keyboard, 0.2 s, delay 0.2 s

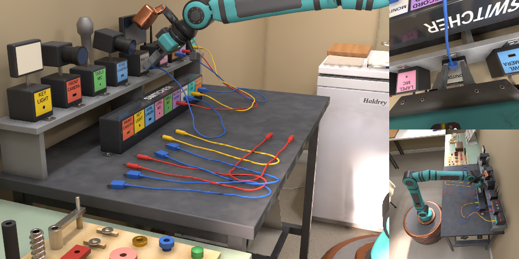R -130 302 1505, -66 70 27, -38 0 -93, 30. Camera 463, 0 32 95, 100 -1 0

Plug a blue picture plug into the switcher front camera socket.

> d18 r19 s22 e2 z8
